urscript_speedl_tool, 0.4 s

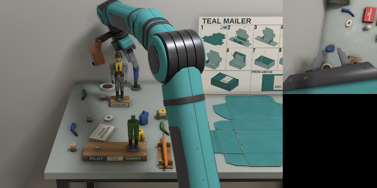R -34 597 1412, 34 93 14, 37 0 -93, 49. Base. Camera 718, 0 46 89, 100 0 0

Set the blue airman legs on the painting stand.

speedl(in_tool([0.000, 0.000, 0.056, 0.00, 0.00, 0.00]), a=5)
rq_move(142)
set_base([0.000, 0.000, 0.000])
